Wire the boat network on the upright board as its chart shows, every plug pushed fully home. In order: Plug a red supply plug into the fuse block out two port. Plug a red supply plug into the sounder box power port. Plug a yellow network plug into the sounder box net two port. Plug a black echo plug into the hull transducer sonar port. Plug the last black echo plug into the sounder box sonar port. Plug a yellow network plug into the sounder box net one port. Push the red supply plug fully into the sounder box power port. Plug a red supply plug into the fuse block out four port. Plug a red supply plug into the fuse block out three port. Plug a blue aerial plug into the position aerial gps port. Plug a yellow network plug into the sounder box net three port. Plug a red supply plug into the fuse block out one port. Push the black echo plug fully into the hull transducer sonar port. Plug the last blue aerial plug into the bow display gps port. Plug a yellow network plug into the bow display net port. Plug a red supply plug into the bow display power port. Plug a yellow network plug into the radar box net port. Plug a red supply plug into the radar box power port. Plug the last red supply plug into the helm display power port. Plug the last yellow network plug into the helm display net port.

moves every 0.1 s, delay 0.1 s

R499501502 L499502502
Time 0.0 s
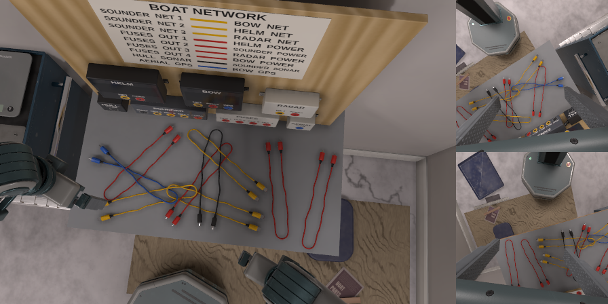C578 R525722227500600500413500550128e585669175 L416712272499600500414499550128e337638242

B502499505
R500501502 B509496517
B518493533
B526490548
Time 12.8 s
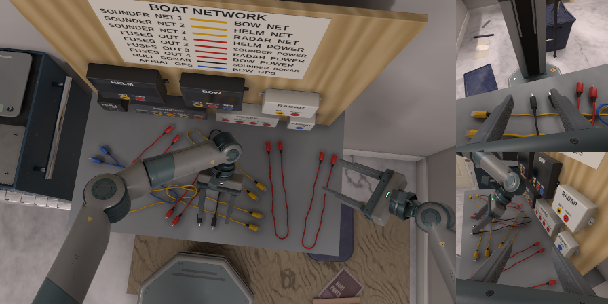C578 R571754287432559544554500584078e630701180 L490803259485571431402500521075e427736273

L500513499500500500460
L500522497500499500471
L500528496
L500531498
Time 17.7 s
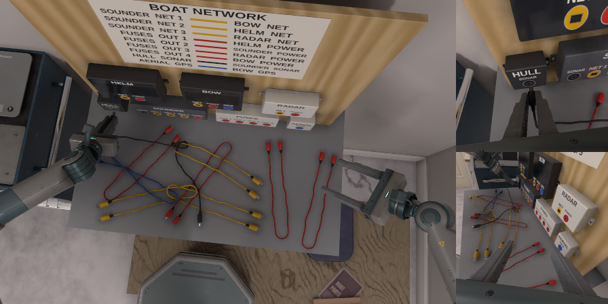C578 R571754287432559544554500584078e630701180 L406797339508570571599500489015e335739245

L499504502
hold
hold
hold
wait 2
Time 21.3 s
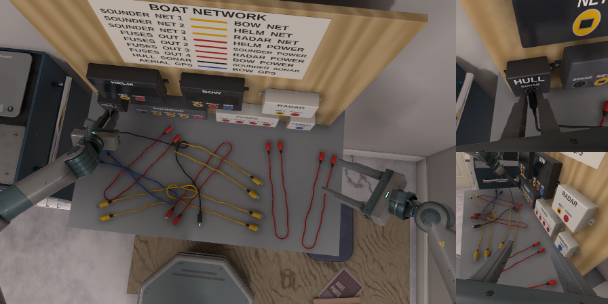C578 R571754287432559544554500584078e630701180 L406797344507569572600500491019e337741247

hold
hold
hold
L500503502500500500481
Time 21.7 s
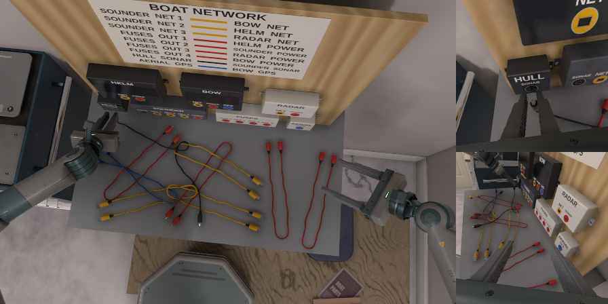C578 R571754287432559544554500584078e630701180 L405797343507569572600500491019e337741246

hold
hold
hold
hold
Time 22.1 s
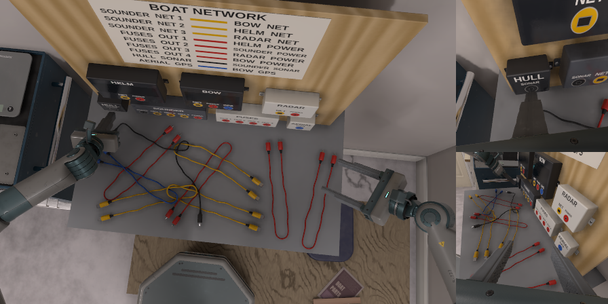C578 R571754287432559544554500584078e630701180 L406797343507568573600500491000e337741246

hold
L504504495498503500510e488491494
L510505487497506500517
L522506474494512501500
L534509464492518501519
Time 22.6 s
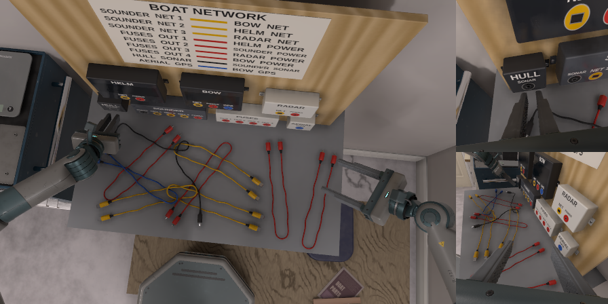C578 R571754287432559544554500584078e630701180 L407798340509570571599500487017e336740246

L548510462492526502500
L559511465493531502519e497488504
L567512477497534501500e504490510
L570510489500534499512e511491515
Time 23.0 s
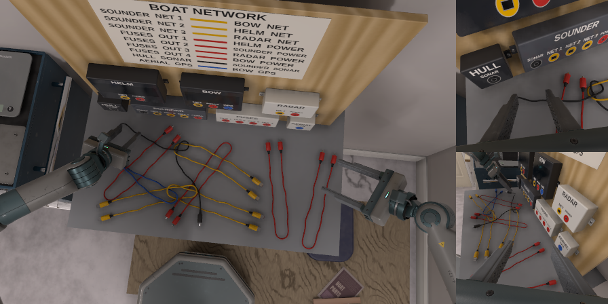C578 R571754287432559544554500584078e630701180 L423800328526575561592500461055e336738247

L566510504503532497500
L558508515504527496503
L542507518504520496500
L528504516503513497500
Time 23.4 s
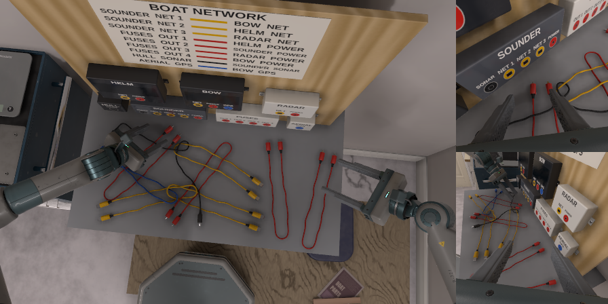C578 R571754287432559544554500584078e630701180 L444802329546573551574500432070e343737254

L513503511
L506502506
hold
hold
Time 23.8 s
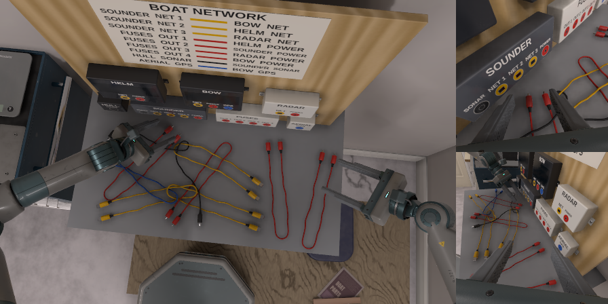C578 R571754287432559544554500584078e630701180 L449803332552571548568500427070e347736258

hold
L499507505500500499462
L500513508
L500522511
L500529513499500500500
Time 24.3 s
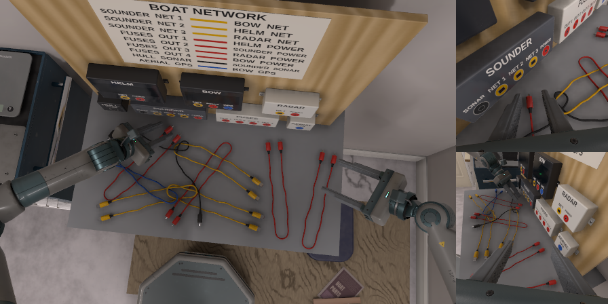C578 R571754287432559544554500584078e630701180 L449804332552570548568500427032e348737258

L500532511e502508497
L499530509
L499523506
L500516503
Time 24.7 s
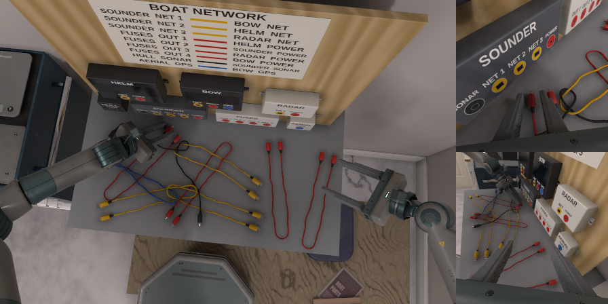C578 R571754287432559544554500584078e630701180 L449812336552571548568500427032e351739259

L499510502
L499506502500500500468
hold
L499504502
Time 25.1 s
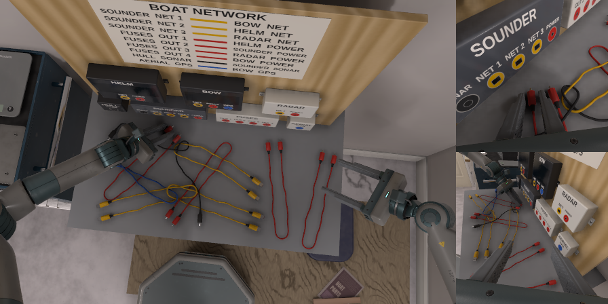C578 R571754287432559544554500584078e630701180 L449815336552571548568500427015e353741259

hold
L499503502
L500497501
L501489499
L507477492498497501500
L515470482497494502500
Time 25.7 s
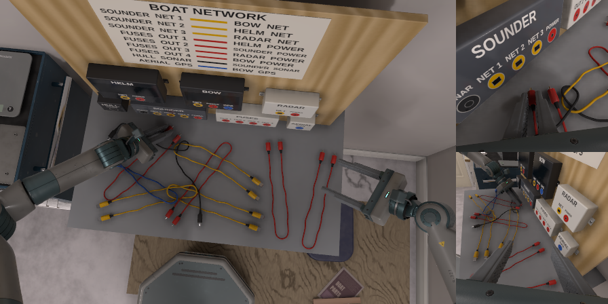C578 R571754287432559544554500584078e630701180 L450814336552570548568500427015e352741259

L529470472496489504500e503506499
L542474468495484505500e521513506
L555479472495479504500e544519514
L564482480496476503500
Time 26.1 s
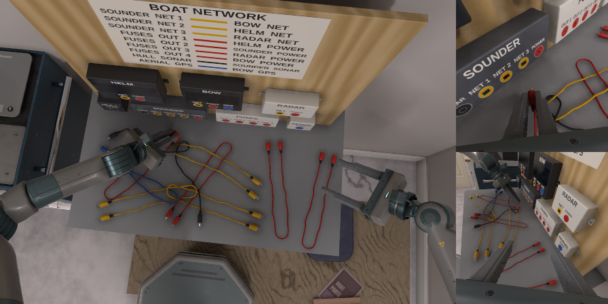C578 R571754287432559544554500584078e630701180 L457805328545574550575500434015e354742259

L570484488497475502500
L573485493499475501500
L575485497502474500500e597516515
L575485499504475499500e599504514
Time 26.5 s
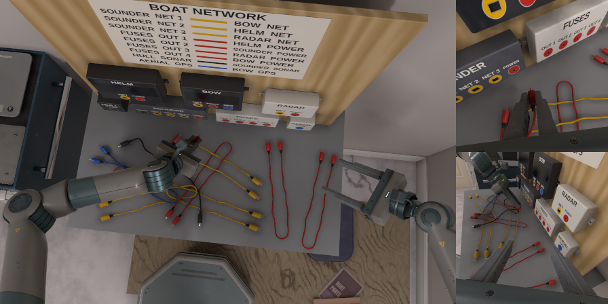C578 R571754287432559544554500584078e630701180 L478799322529577557589500455015e378749266

L571487504506476498500e595486516
L564491509507479498500e587471517
L548500516507484499500e567467514
L531509520505490500500e546472510
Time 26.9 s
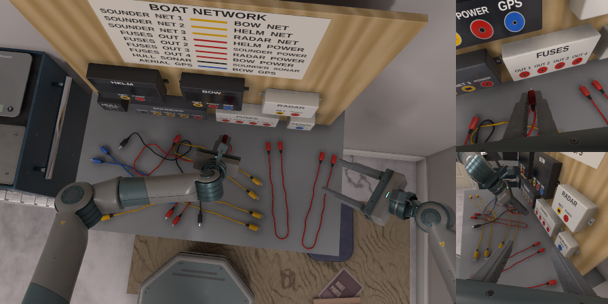C578 R571754287432559544554500584078e630701180 L501794323513574566598500481015e409748270

L516513519e525479507
L507512515e511485505
L503509509500500499500e503490504
hold
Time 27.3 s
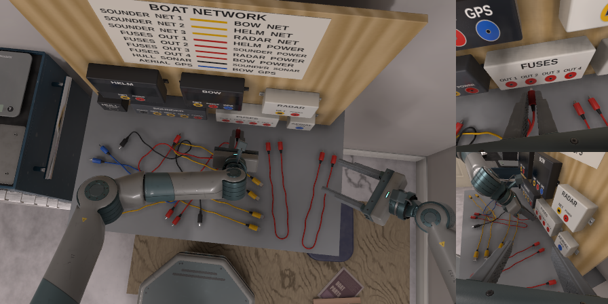C578 R571754287432559544554500584078e630701180 L509797328507571570599501490015e421741273

hold
hold
L500502502
hold
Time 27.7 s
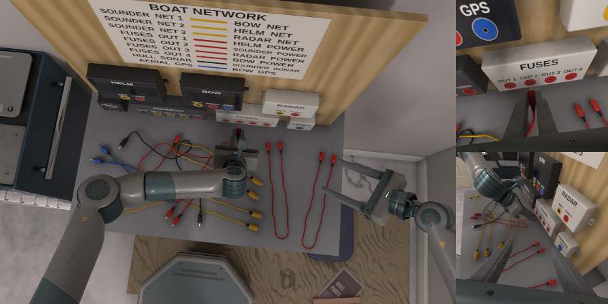C578 R571754287432559544554500584078e630701180 L509798329508571570599500489015e422740273

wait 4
L500502504
L501502507501500500500e500491504
L501502511e502486506
L502501514e503483507
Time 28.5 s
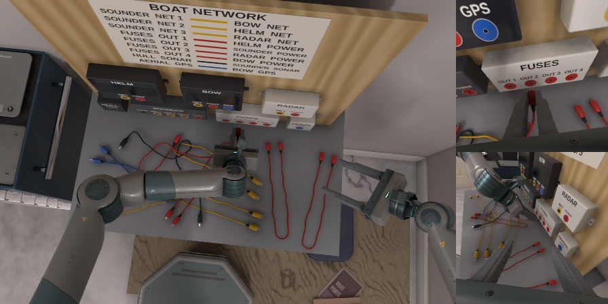C578 R571754287432559544554500584078e630701180 L509798330508571570599500489015e422739273

L501501515e503483507
L502502514e502485506
L501502513e501485506
L501502512e501485506
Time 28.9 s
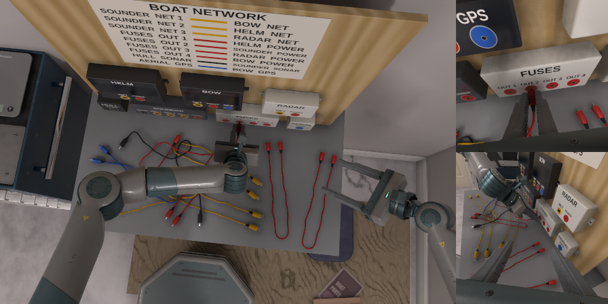C578 R571754287432559544554500584078e630701180 L510797333507570571599500489015e423735275

L501502511e500488505
Le499491504
hold
hold
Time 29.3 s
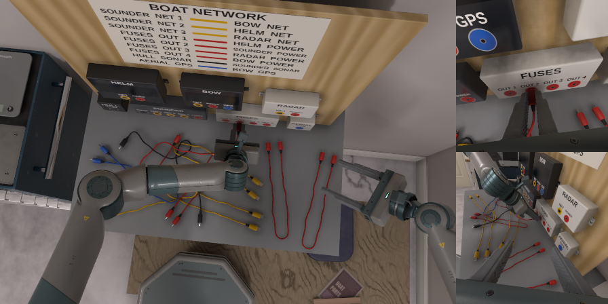C578 R571754287432559544554500584078e630701180 L510797334507571570599500490015e425732276

hold
hold
L500502504
L500502503
L500502501
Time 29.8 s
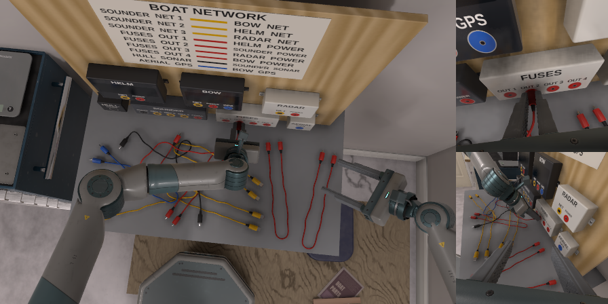C578 R571754287432559544554500584078e630701180 L510797334507571570599500490015e425732276

L500502500
L500502500500499500500
hold
hold
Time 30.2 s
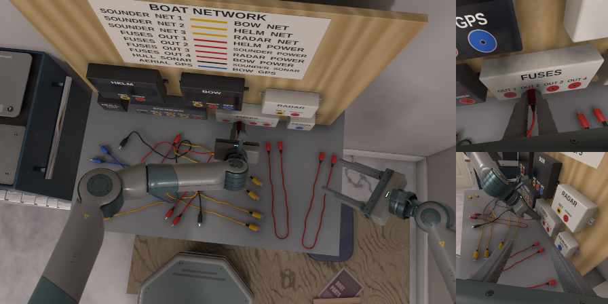C578 R571754287432559544554500584078e630701180 L510797334507570571599500490015e424732276

hold
L500502500500500500514
hold
hold
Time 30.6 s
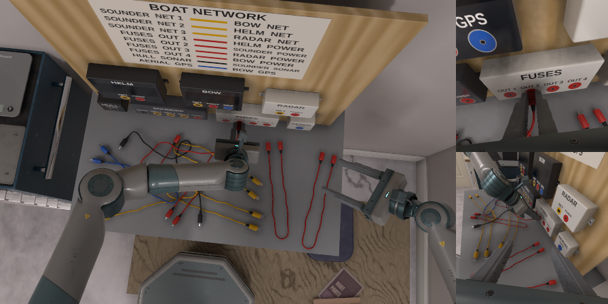C578 R571754287432559544554500584078e630701180 L510797334507570571600500490023e425732276

hold
L500502501
L499497496
L498491489499500500503
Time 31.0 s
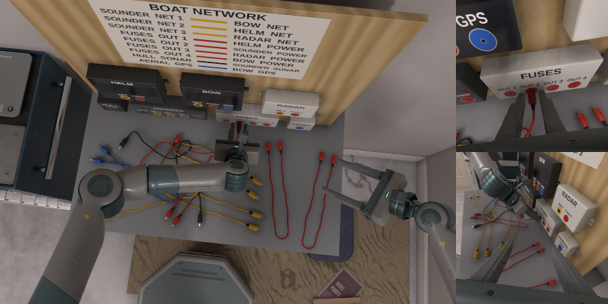C578 R571754287432559544554500584078e630701180 L510797334507570571600500490029e425732276

L492483479498502500500
L483481471497503500509
L465489471494507501500
L448501476492511501512e431486509
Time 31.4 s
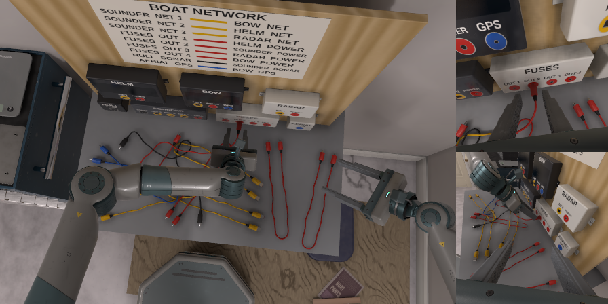C578 R571754287432559544554500584078e630701180 L507792326508571570599500488041e420730277

L432512486490514502500e415487505
L424520494490516502511e408484500
L420522499491517502500
L420523502493518502510
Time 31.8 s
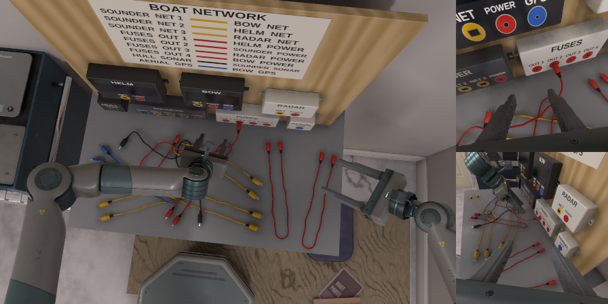C578 R571754287432559544554500584078e630701180 L486794321517577561596500473064e397727279

L424522506495518502500e412484481
L431520511497516501500e422483479
L446516513498512500500
L463512512499508500500
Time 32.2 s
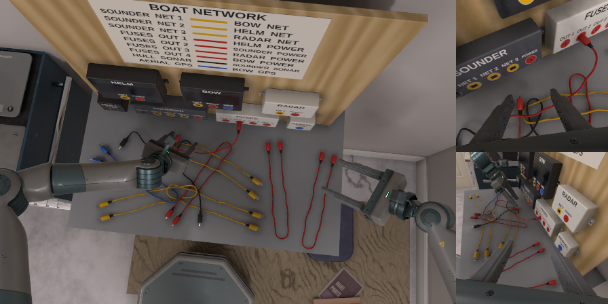C578 R571754287432559544554500584078e630701180 L463800323526580553590500456074e370723275

L480508509
L491504506500502500503
hold
hold
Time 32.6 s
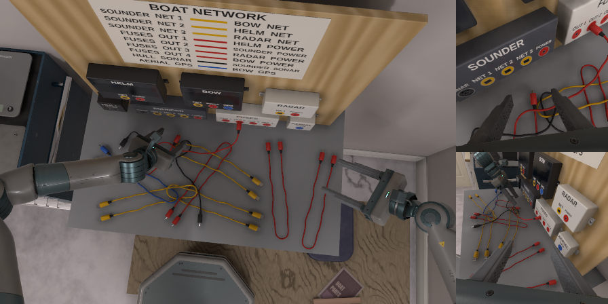C578 R571754287432559544554500584078e630701180 L456802325529581552587500451077e361721272

hold
hold
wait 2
L500503502499500500460
L501503503499500500460
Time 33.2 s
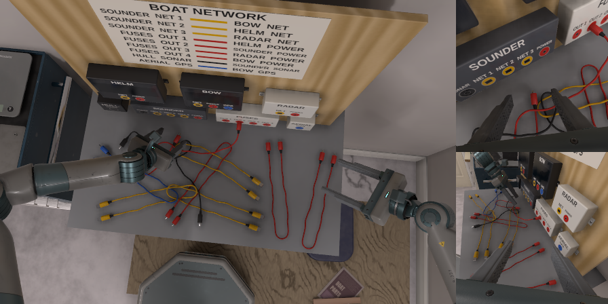C578 R571754287432559544554500584078e630701180 L456802325529581552587500451077e361721271

L502503504499500500460
L503504506500501500488
L503507506
L502513505
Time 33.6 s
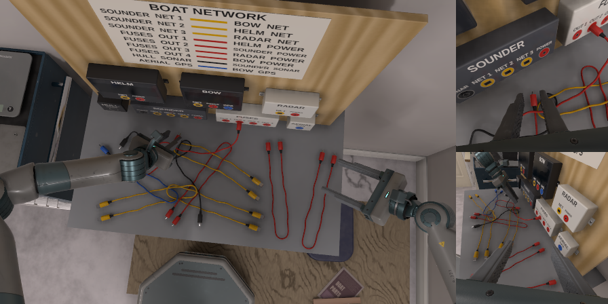C578 R571754287432559544554500584078e630701180 L456802326529581551587500451032e362721272

L501521504
L500527503e498510496
L499530502
L499528502
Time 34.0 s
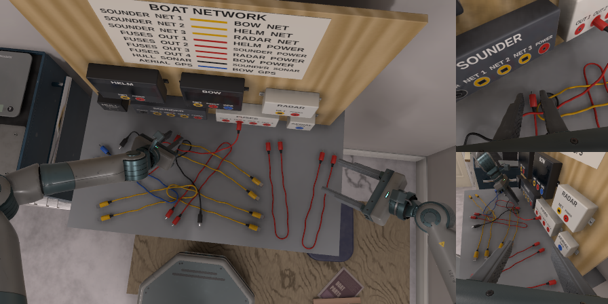C578 R571754287432559544554500584078e630701180 L457808327530581551587500450032e363724272

L499524501
L500517501
L500510502
L499506502500500500468
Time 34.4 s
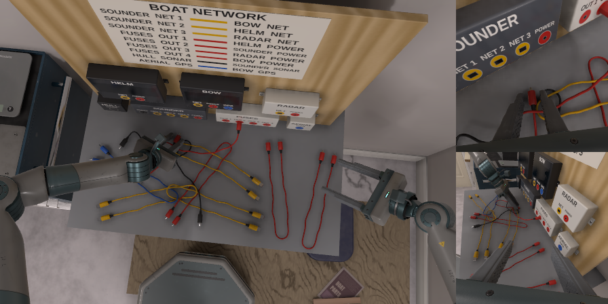C578 R571754287432559544554500584078e630701180 L457814327530581551587500450032e365728271

hold
hold
hold
L498504502
L498499502
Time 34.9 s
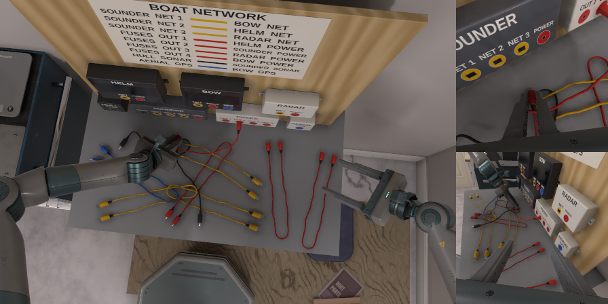C578 R571754287432559544554500584078e630701180 L457815327530580551587499450015e365729271

L499491501499498501500
L505478498498495502500e498483505
L514466495498490501500e506480509
L526458494498482501500
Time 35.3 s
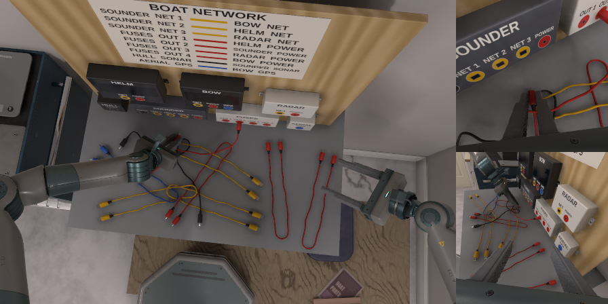C578 R571754287432559544554500584078e630701180 L458810327528581551588500453015e365727271

L536457495499475501500
L540463503501473500500
L538472511503475500500
L528488519503482500500e544497511
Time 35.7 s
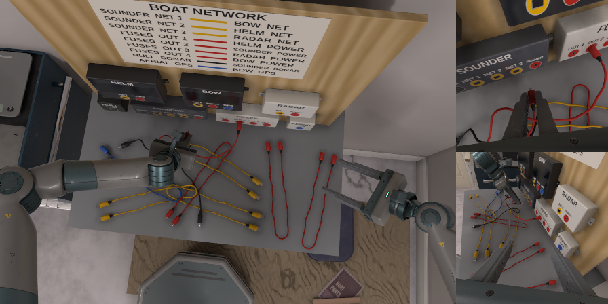C578 R571754287432559544554500584078e630701180 L469797325514582556597500476015e377724276

L519501521503489500500
L509509519
L504511513501498499500
L502508508
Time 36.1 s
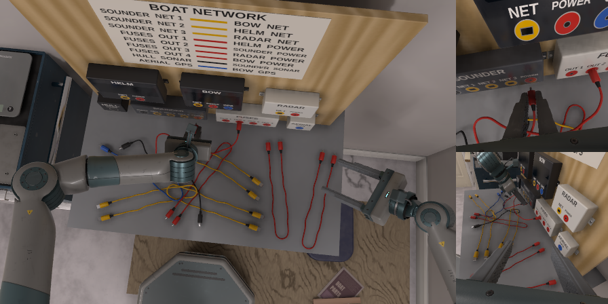C578 R571754287432559544554500584078e630701180 L475796331506580560599501489015e390725279

hold
hold
hold
hold
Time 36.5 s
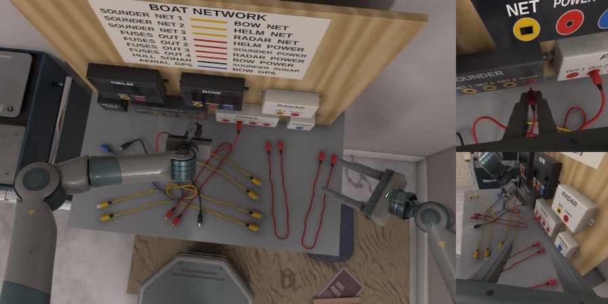C578 R571754287432559544554500584078e630701180 L475797332507580560599500489015e391726279

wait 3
L500501505
L500501508501501500500
L500501512
L500501514502501500500
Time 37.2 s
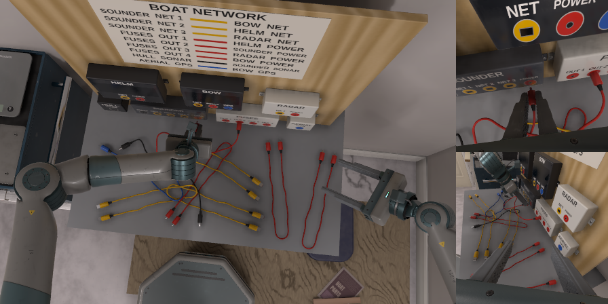C578 R571754287432559544554500584078e630701180 L475797333507579560599500489015e391726279

L501501515
L501501514
L501502513
L501502513
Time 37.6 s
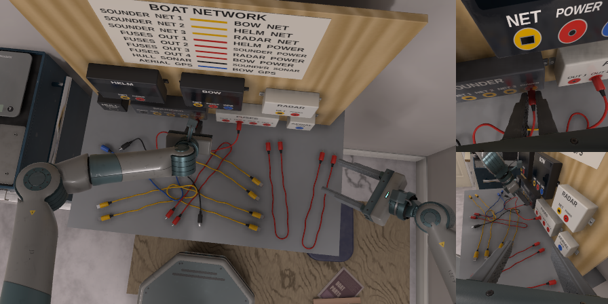C578 R571754287432559544554500584078e630701180 L475797336507579561599500488015e391726279

hold
L500502510
L499501507
L499501504
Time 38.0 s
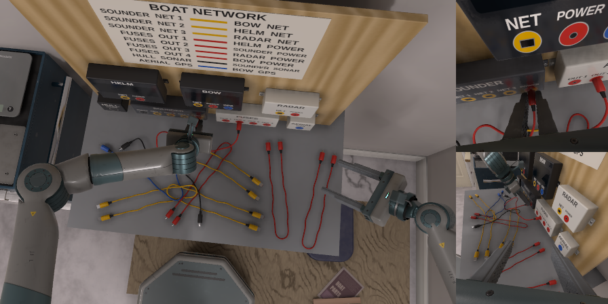C578 R571754287432559544554500584078e630701180 L476797337507580560599500488015e392726279

L499501503
hold
hold
hold
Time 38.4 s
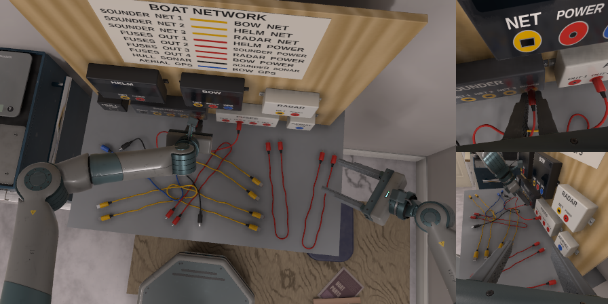C578 R571754287432559544554500584078e630701180 L476797337507579561599500488015e392726279

L500501506
L500501509
L500501511500500500500
L500501513
hold
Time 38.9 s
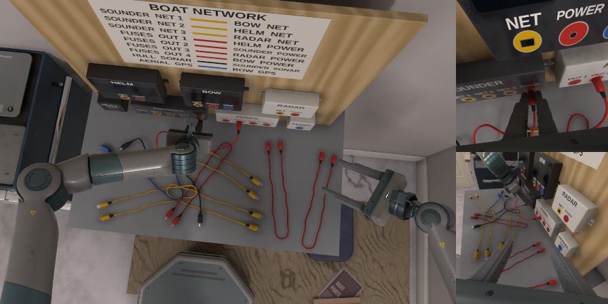C578 R571754287432559544554500584078e630701180 L476797337507580560599500488015e392726279

hold
hold
L500502508
hold
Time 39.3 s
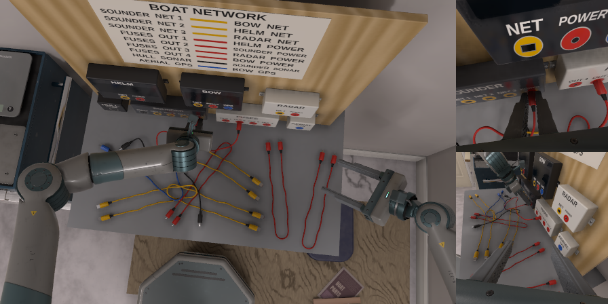C578 R571754287432559544554500584078e630701180 L476797338507580560599500488015e393726279

hold
hold
L499502504
L499502500
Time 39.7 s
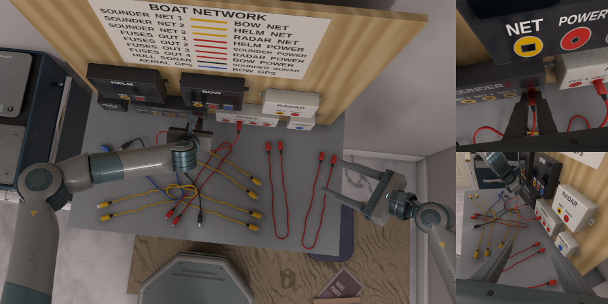C578 R571754287432559544554500584078e630701180 L476797338507580560599500488015e393726279

hold
hold
L499502500
L499502500500499500500
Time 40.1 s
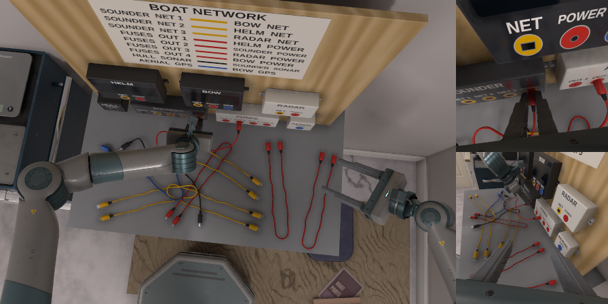C578 R571754287432559544554500584078e630701180 L476797338507579561599500488015e392726279

hold
hold
hold
L499502500499500500514
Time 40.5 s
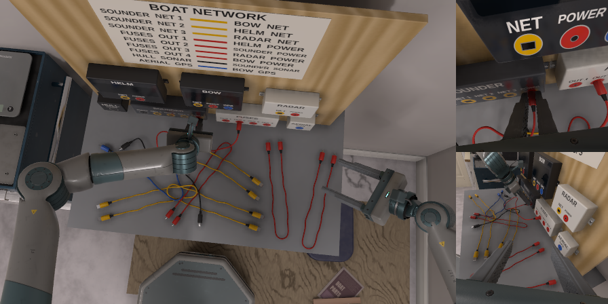C578 R571754287432559544554500584078e630701180 L476797338507579561599500489015e392726279

hold
hold
hold
L500499499
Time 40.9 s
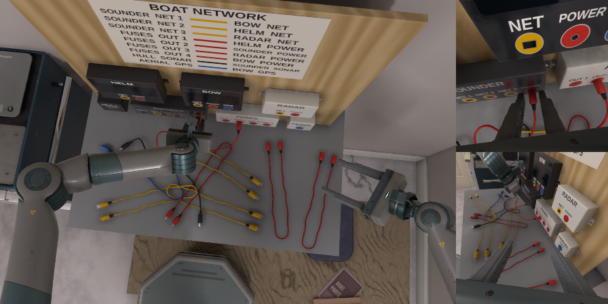C578 R571754287432559544554500584078e630701180 L475796337507579561599500489029e392726279

L500493495e492488502
L501485486499502500500e488483503
L503478475498505500503
L511481464495513501508
